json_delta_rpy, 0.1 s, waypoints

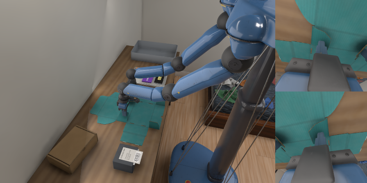R 607 -97 40, 0 0 -100, 0 -100 0, 0. L 608 73 41, 0 0 -100, 0 -100 0, 0. Base. Camera 277 969 1004, 20 -75 -63, -96 -26 1

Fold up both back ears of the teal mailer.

{"right": {"position": {"x": 0.4, "y": 6.3, "z": -18.0}, "rotation": {"roll": 0.2, "pitch": 0.1, "yaw": 0.0}, "grip": 0.01}, "left": {"position": {"x": -0.4, "y": -6.3, "z": -18.0}, "rotation": {"roll": -0.3, "pitch": 0.0, "yaw": -0.1}}, "base": {"forward": 0.0, "left": -0.3, "turn_left": 0.0}}
